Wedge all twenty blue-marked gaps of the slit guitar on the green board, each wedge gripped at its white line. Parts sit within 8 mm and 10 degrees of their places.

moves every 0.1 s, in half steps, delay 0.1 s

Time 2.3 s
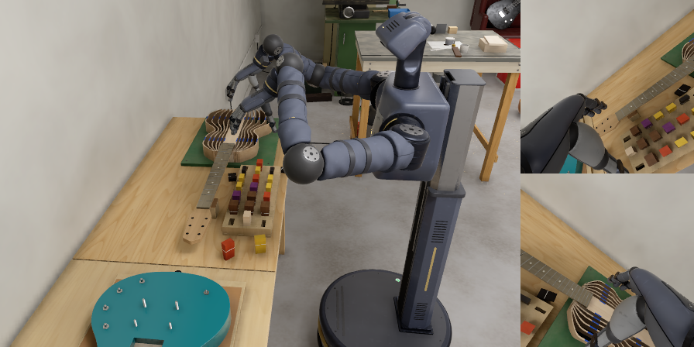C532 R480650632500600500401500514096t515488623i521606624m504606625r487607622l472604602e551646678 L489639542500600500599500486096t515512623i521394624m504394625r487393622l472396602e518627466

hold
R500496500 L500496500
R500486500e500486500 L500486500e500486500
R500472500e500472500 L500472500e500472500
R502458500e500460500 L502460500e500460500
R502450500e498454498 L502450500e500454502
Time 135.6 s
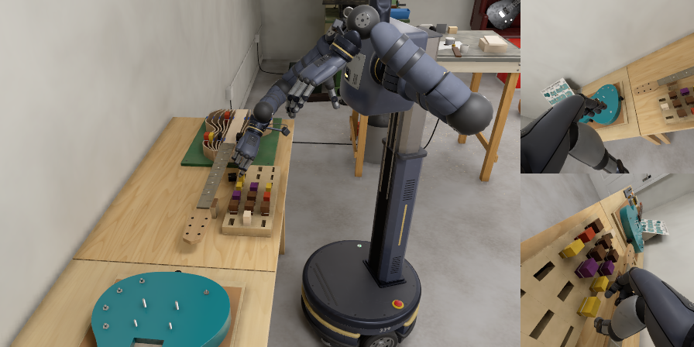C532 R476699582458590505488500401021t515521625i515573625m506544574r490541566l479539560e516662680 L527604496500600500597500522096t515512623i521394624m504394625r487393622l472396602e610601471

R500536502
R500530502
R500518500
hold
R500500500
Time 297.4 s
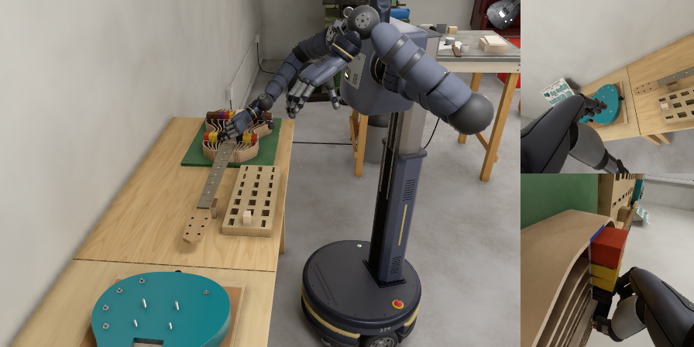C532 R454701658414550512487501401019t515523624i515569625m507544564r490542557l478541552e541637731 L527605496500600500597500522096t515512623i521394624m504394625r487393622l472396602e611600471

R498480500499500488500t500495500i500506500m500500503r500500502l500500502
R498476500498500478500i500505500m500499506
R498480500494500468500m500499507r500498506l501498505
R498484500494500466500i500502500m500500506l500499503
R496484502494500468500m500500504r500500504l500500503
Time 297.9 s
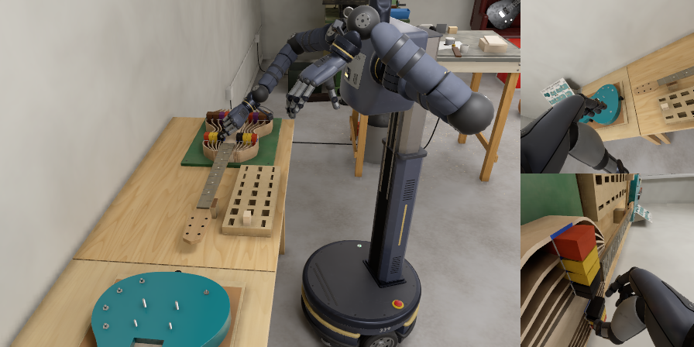C532 R454697658425565510487501401026t515518624i515575625m507543570r490541561l479540555e535628732 L527605496500600500597500522096t515512623i521394624m504394625r487393622l472396602e611600471

R496486502495500470500m500500503r500500502l500500502
R496486502495500470500r500500502
R498488500497500472500e462442484
R498490498497500476500r500500502l500500501e464446482
R498492500496500480500e464446480
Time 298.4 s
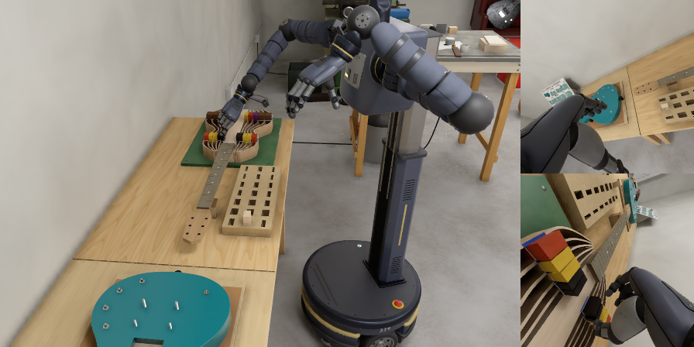C532 R454695658444582507488500401027t515517624i515576625m507543574r490540565l478540558e526612730 L527604496500600500597500522096t515512623i521394624m504394625r487393622l472396602e611600471

R496494502498500482500e470450479 Le496502498
R496494504498500484500l501500501e474458481 Le500498500
R494496505498502486500
R494494505499502488500e498502498
R500498502499500492500
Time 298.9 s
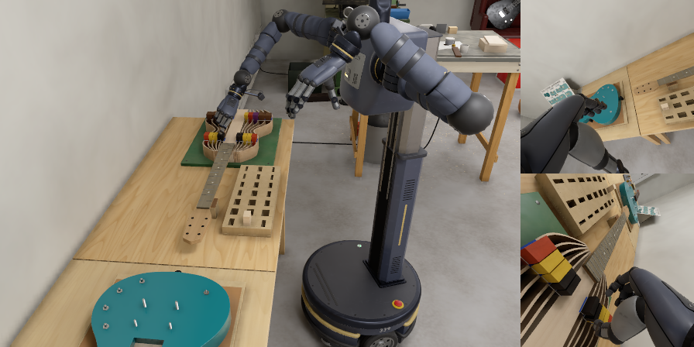C532 R453693659456589506487500401027t515517624i515576625m507543574r490540566l479540559e519601726 L527605496500600500597500522096t515512623i521394624m504394625r487393622l472396602e611600471

R502498500
hold
hold
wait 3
R502502498
hold
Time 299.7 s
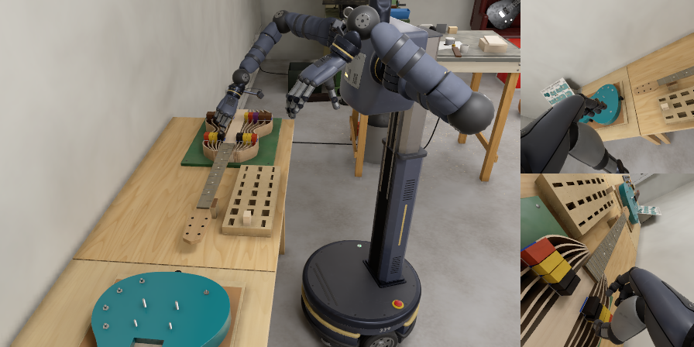C532 R453693659458590505488500401027t515517624i515576625m507543574r490540566l479540559e520602726 L527605496500600500597500522096t515512623i521394624m504394625r487393622l472396602e611600471

hold
hold
R500514498502500498500
R500528498504500498500e485510488
R500534498e489520491 Le500502500
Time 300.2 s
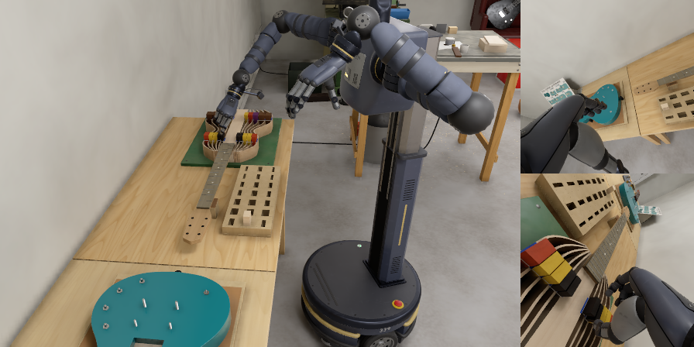C532 R454694658458591506488501401027t515517624i515576625m507543574r490540566l479540559e519603725 L527605496500600500597500522096t515512623i521394624m504394625r487393622l472396602e611600471

R500532498e495526494
R500518500e500516500
R500506502e500504500
Re502502502
Rt500504500i500496500
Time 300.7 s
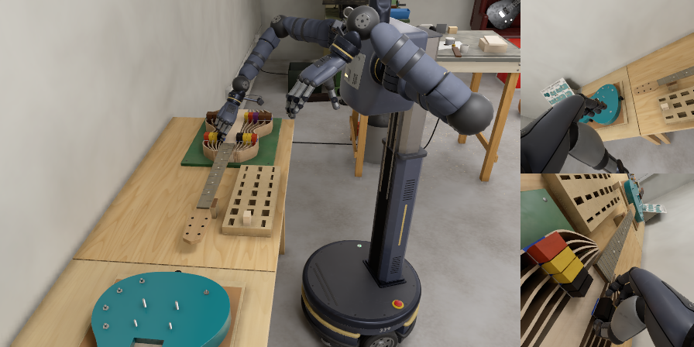C532 R453701658459591507488502401027t515517624i515576625m507543574r490540566l479540559e517607724 L527605496500600500597500522096t515512623i521394624m504394625r487393622l472396602e611601471

Rt500512500i500488500
Re504506504
Rt500510500i501489500
Rt500501500i501496499
Rt501509497i502488496m500500498r500500498l500500498
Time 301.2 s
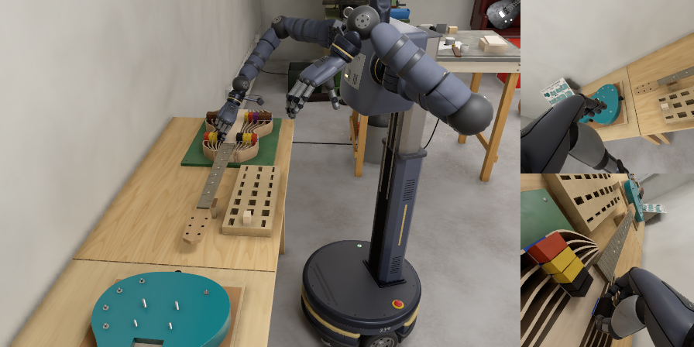C532 R454701658459591507488502401016t515525625i514569626m507543574r490540566l479540559e518608725 L527605496500600500597500522096t515512623i521394624m504394625r487393622l472396602e610601471

Rt502517494i503480493m500500497r500500497
Rt502520494i503479493m500500497l500500497
Rt502521494m500500497r500500497
Rm500500497r500500497l501500498
Rm500500497r500500497l501501498e504504504
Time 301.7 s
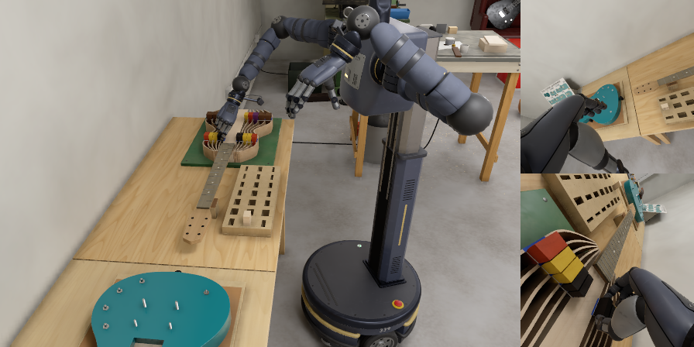C532 R453701658459591507488502401014t515525624i515567625m507543571r490540564l479540557e518608724 L527605496500600500597500522096t515512623i521394624m504394625r487393622l472396602e610601471

Rm500500497r500500497l501501498
Re504506504
Rm500500497r500500497l500500498
hold
Rm500500497r500501497l500500498
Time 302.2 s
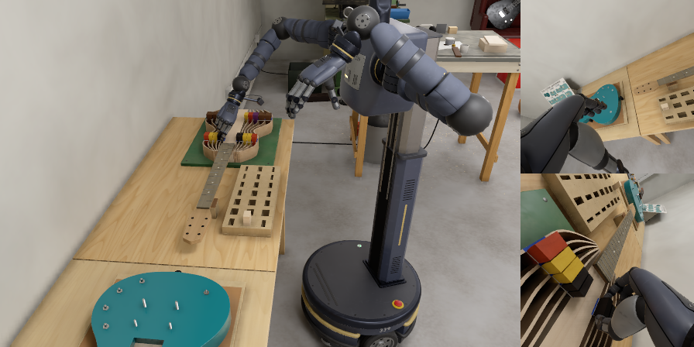C532 R453701658459591507488502401014t515526624i515567625m507543567r490540560l479541554e519609725 L527605496500600500597500522096t515512623i521394624m504394625r487393622l472396602e610601471

hold
hold
Rm500501499r499501499l500501499
R500502500t503528490i505472489
R500506500t503530489i505470488r499502499
R502506500t504531489i506469488
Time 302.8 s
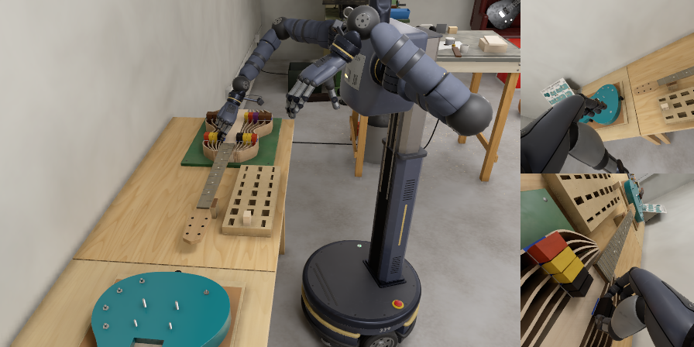C532 R453701658459591507488502401014t515526624i515567625m507544563r490542556l478541551e519609725 L527605496500600500597500522096t515512623i521394624m504394625r487393622l472396602e610601471

R502506500t503531489m500501500
hold
hold
R500498500
R500492500
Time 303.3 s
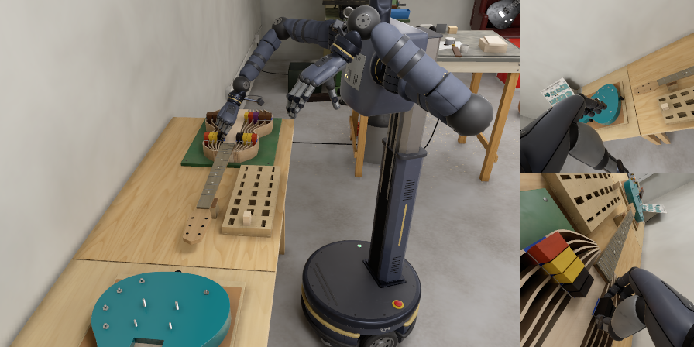C532 R454701658458591507488502401015t514526624i515566625m507545563r490543556l478542551e518609725 L527605496500600500597500522096t515512623i521394624m504394625r487393622l472396602e610601471

hold
hold
hold
hold
hold
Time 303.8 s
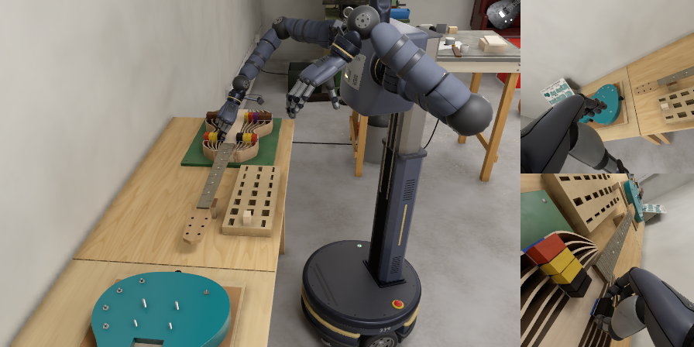C532 R454700658459591507488502401015t515526624i515567625m507545563r490543556l478542551e519609725 L527605496500600500597500522096t515512623i521394624m504394625r487393622l472396602e610601471

hold
hold
R500498500
hold
hold
R501490512
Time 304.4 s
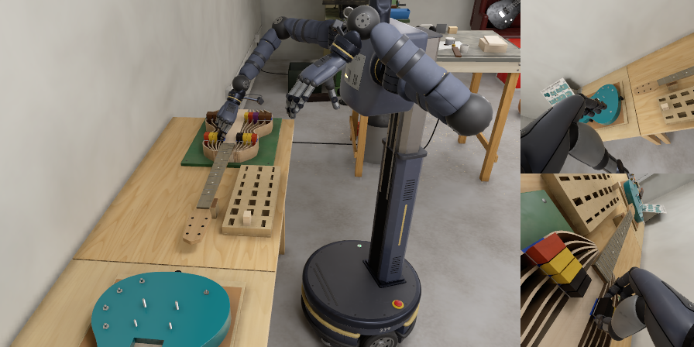C532 R454700658459591507488502401015t515526624i515567625m507545563r490543556l478542551e519609725 L527605496500600500597500522096t515512623i521394624m504394625r487393622l472396602e610601471

R502478522
R502474516
R503482506
R500504500t505531488i506469487
R498524496
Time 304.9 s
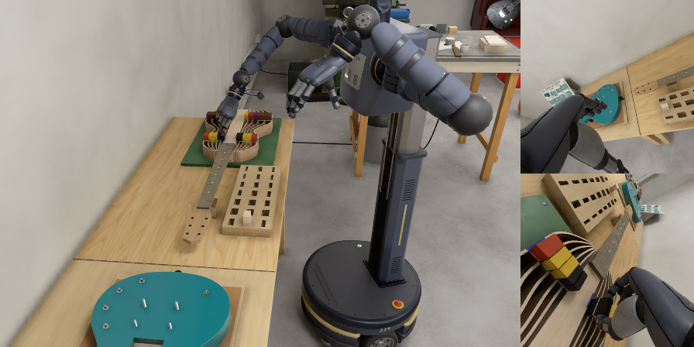C532 R454695661459591507488502401015t515526624i515567625m507545563r490543556l478542551e522608728 L527604496500600500597500522096t515512623i521394624m504394625r487393622l472396602e610601471

R497532488
R498528482
R498516486
hold
hold
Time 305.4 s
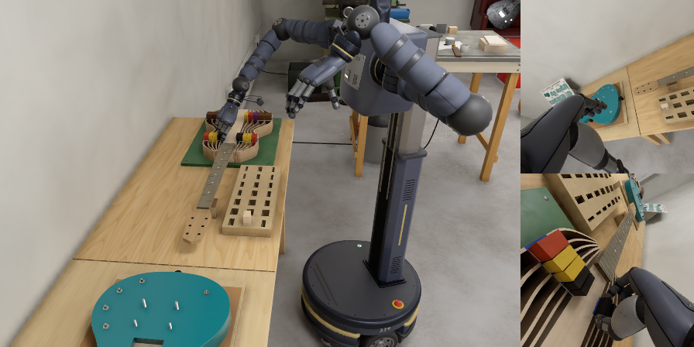C532 R453701658459591507488502401015t516526624i515566625m507545563r490543556l478542551e519610725 L527604496500600500597500522096t515512623i521394624m504394625r487393622l472396602e610601471

R502502498500500500500
hold
hold
R500496500
R500492502
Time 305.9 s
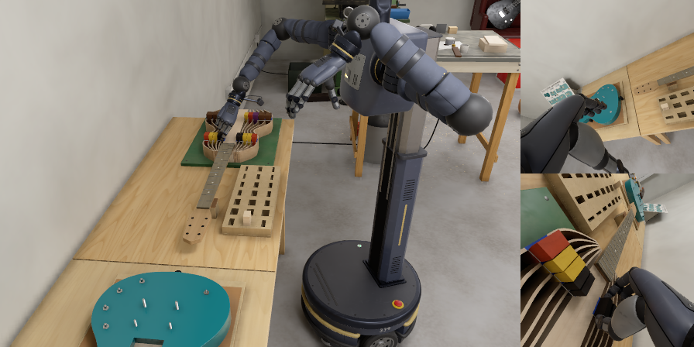C532 R453701658459591507488502401015t515526624i515566625m507545563r490543556l478542551e519610725 L527605496500600500597500522096t515512623i521394624m504394625r487393622l472396602e610601471

hold
R500492500
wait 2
R500496500t502524492i504476491
R500498500t500508498i501492498
R500498500t500499500i500501500
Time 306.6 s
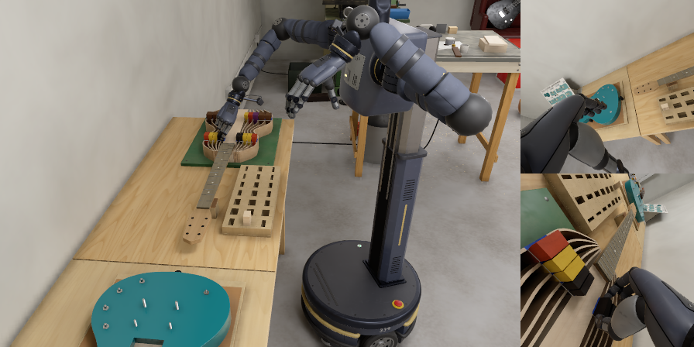C532 R453701658459591507488502401015t516526624i515566625m507545563r490543556l478542551e519610725 L527605496500600500597500522096t515512623i521394624m504394625r487393622l472396602e610601471

R500494500t500498500i500502500
R500466500t500497500i500503500
R502436500t500497500i500504500
R504410498t500493500i500508500m500499505r500498504l500500503e525466521
R511400489i500506500m500499506r500499503l500499503e526466519
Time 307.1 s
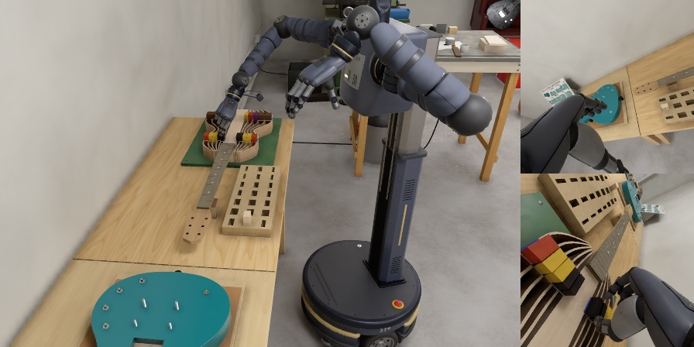C532 R453694658458591507488502401020t516522624i515570625m507545563r490543556l478542551e521607727 L527605496500600500597500522096t515512623i521394624m504394625r487393622l472396602e610601471

R524408465t499496500m499500506r500498507l501498506e517470512
R538424443t499499500m499500506e504476502
R546436426m500499505r500500504l500500503
R552448422t500501500m500499504r500500502l500500502
R546458428r500500502l500500502
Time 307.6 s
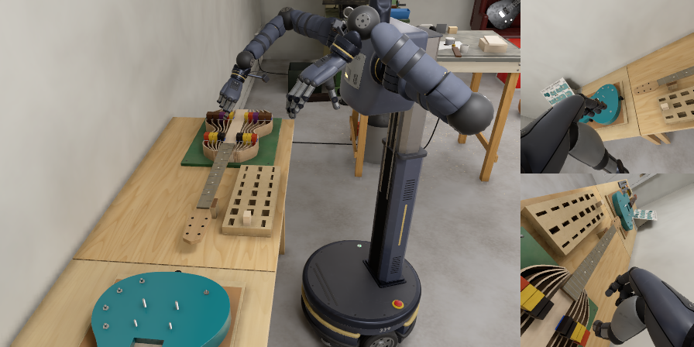C532 R459673650458591507488502401029t515516624i515576625m506544571r490541563l479540557e524600730 L527605496500600500597500522096t515512623i521394624m504394625r487393622l472396602e611601471

R536466444
R521480470r500500502
R507494491l500499501
hold
hold
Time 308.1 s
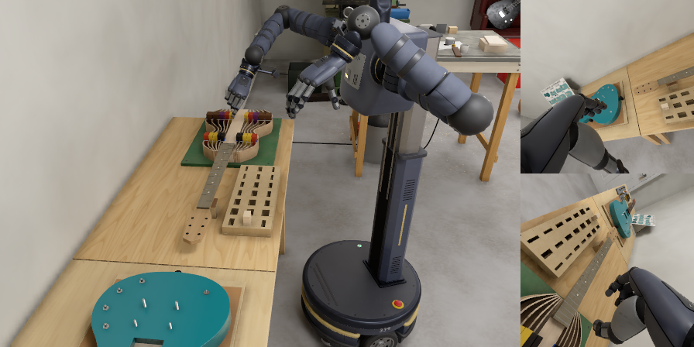C532 R469664636458591507488502401027t515517624i515576625m506543574r490541566l478539559e521598727 L527605496500600500597500522096t515512623i521394624m504394625r487393622l472396602e610601471

hold
hold
hold
hold
R500500500
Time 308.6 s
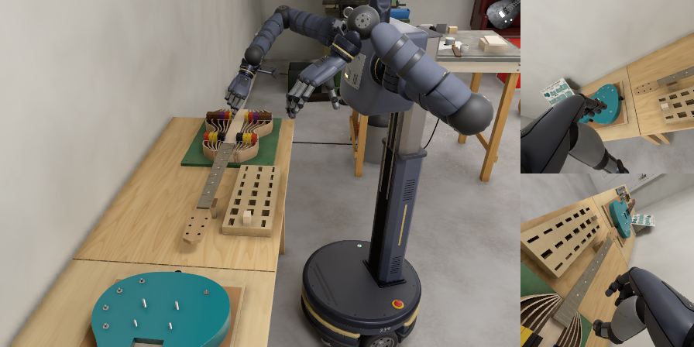C532 R469664636459591507488502401027t515517624i515576625m506543574r490541566l478539560e521598727 L527605496500600500597500522096t515512623i521394624m504394625r487393622l472396602e610601471

hold
hold
hold
hold
hold
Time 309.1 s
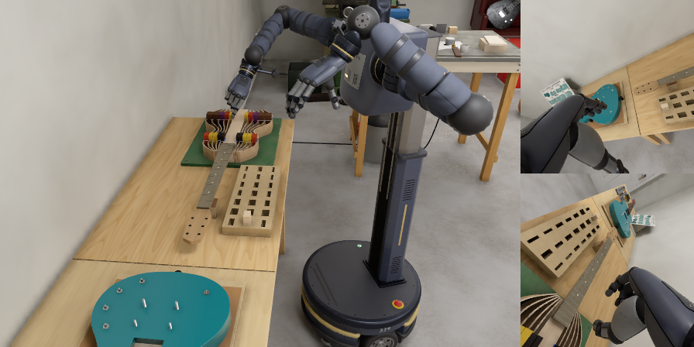C532 R469664636459591507488502401027t515517624i515576625m506543574r490541566l478539560e521598726 L527605496500600500597500522096t515512623i521394624m504394625r487393622l472396602e611601471

done
